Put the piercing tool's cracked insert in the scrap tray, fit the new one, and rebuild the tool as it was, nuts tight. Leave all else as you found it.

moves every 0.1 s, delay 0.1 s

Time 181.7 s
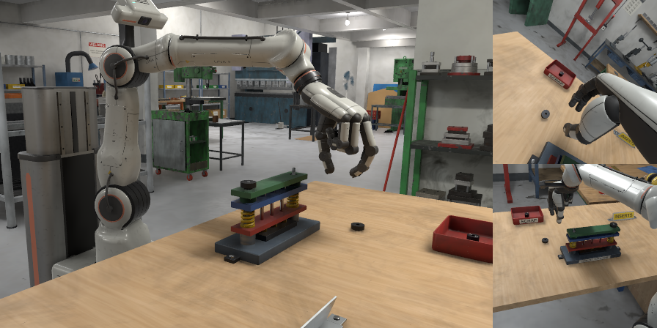C511 R561547492502600497586497450042t521534677i534598678m509597678r486557594l470556585e427489528

R523538513501487498500
R516544508501491498500
R508542504
R502532501501499498500
R498518500
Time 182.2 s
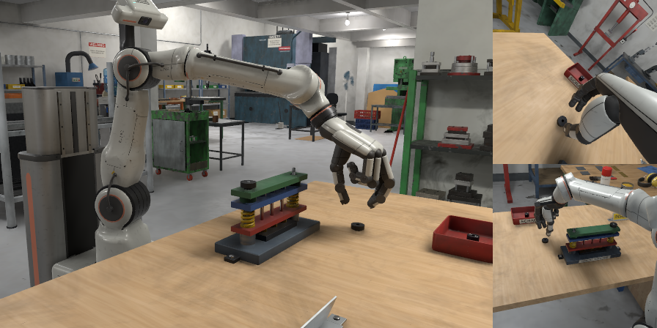C511 R568566496502600498593497463042t521534677i534598678m509597678r486557594l470556585e433490526

R498506499500500499500
hold
hold
R499507500
R499515500
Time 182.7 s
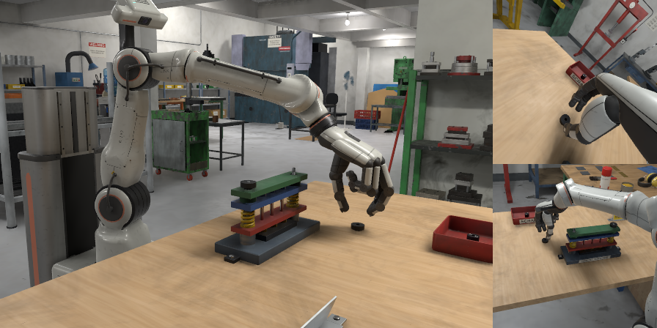C511 R568569496504600498593496463042t521534677i534598678m509597678r486557594l470556585e433490526

R499519500
R499517500
R499514500
R499509500
R499504500
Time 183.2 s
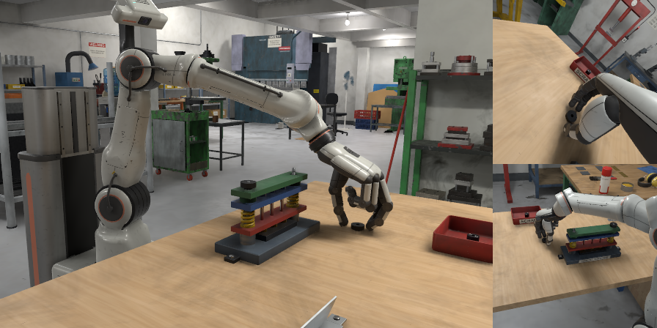C511 R568579496503600498593496463042t521534677i534598678m509597678r486557594l470556585e435490526

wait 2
Rt500506500i500495500m500495500
Rt500511500i500489500m500490500
Rt500512500i500489500m500489500
Rt500508500m500494500
Rt501505498i499500499m500499499r500500499l500500499
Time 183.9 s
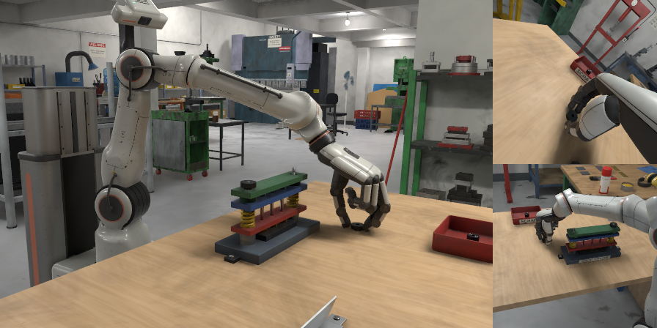C511 R568579496503600499593496463025t521542677i534589678m509589678r486557594l470556585e435490526

Rt501514495i499497498m500496497r500500496l500500496
Rt502523492i498493497m499491495l501500496
Rt502521493i499491497r500500496l501501496
R499495499t501520494i498490497m499488496r500500496l501501496
R499487500r500500496
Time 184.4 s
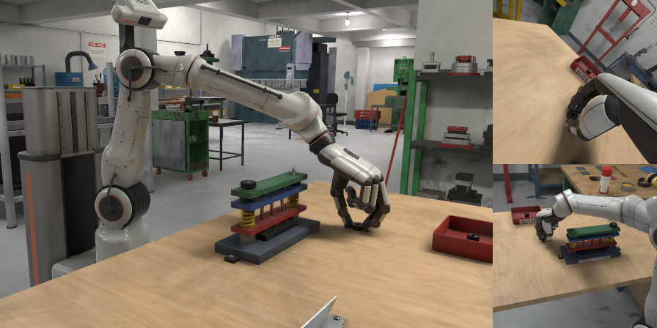C511 R568579496503600499593496463021t522546675i533588677m508590677r486557589l470556580e435490526

R497474500t500513496i499493498m500491497r500501496l501501497
R494461500i500494499m500492497r500501496l500501497
R487454499t500516495i499493498m500491496r500501496l500501497
R479453499t501519495i499492498m500490496r499501496l500501497
R471456499t501521493i498491497m500489495l500501497
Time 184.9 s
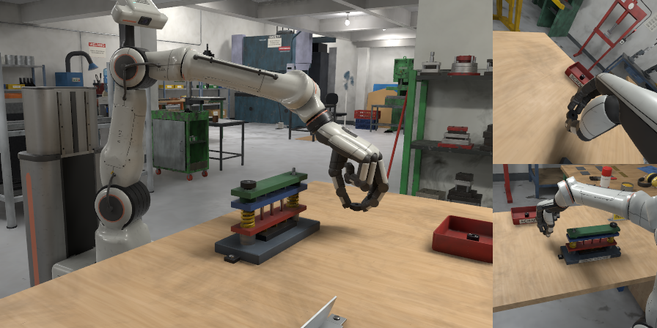C511 R566564496504600498593496463021t522545676i534587677m508589677r486558583l470558576e430489527

R465461498r499502498
R459466498t501522493i498490497m500487495r500502498l500501498
R456471498i499490497
R454473498
R454474498
